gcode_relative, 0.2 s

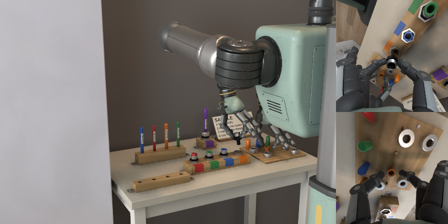R 498 -185 40, -8 -3 -100, -94 -34 9, 33, tips 0 -26 145, 23 100 132, 0 24 147, -23 101 130. L 485 -32 106, -23 -13 -97, 84 48 -26, 21, tips 0 20 145, 23 -81 144, 0 -19 146, -23 -81 144. Base. Camera -890 857 647, 88 -39 -27, -41 -91 -2

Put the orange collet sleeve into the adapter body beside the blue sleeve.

T1 G91 G1 X-0.4 Y0.7 Z-10.3 A0.0 B0.0 C0.0 S32.6
T1 M100 (index) 0.0 1.2 -0.1
T2 G91 G1 X-1.3 Y0.5 Z-19.3 A0.0 B0.0 C0.0 S5.8
